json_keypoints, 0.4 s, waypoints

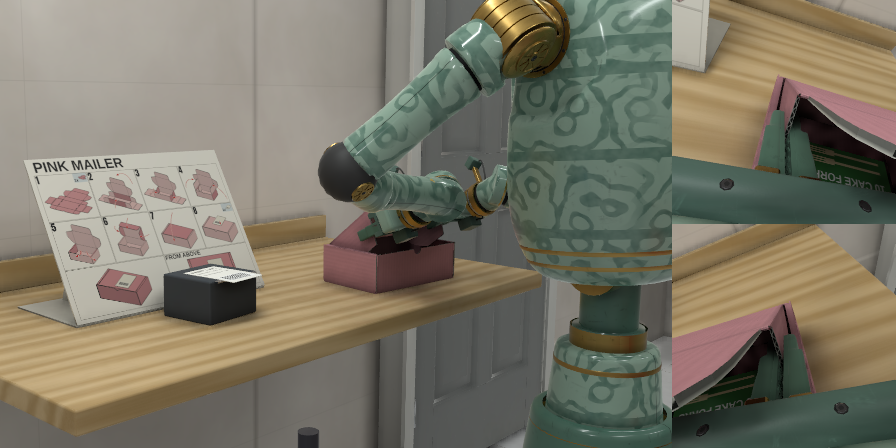R 463 -87 113, 89 -3 -45, -6 -100 -6, 2. L 462 117 111, 90 0 -44, 3 -100 6, 2. Base. Camera -714 1315 386, 72 -68 -15, -69 -73 1
{"right": {"points": [355.7, -83.8, 167.1, 463.5, -75.9, 113.8, 462.2, -98.1, 112.6]}, "left": {"points": [353.9, 116.6, 164.2, 461.9, 105.8, 111.9, 461.2, 127.8, 110.6]}, "base": [0.0, 0.0, 0.000]}

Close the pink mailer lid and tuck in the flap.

{"right": {"points": [346.8, -85.7, 144.2, 459.5, -76.7, 102.4, 458.6, -99.5, 101.5]}, "left": {"points": [345.1, 117.5, 142.7, 457.3, 106.8, 100.2, 457.1, 126.8, 99.4]}, "base": [0.3, -0.8, -0.001]}
